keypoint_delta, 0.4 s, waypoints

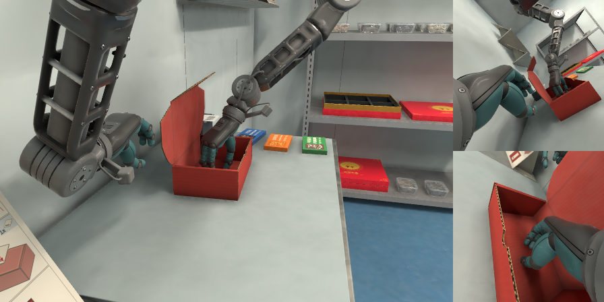R -20 379 861, -1 100 0, -78 0 -63, 26, tips 15 26 124, 23 67 125, 7 66 125, -10 40 66. L -164 243 644, 16 70 70, -16 72 -68, 30, tips 15 -25 124, 24 -69 126, 6 -70 125, -10 -40 66. Base. Camera 1254, 0 35 94, 100 0 0

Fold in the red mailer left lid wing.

R506509504509500506491499491t499489502i501501501m499502500r500500500 L486530557507506492514501497t500500500i500499499m500500500r500500500 B500500500
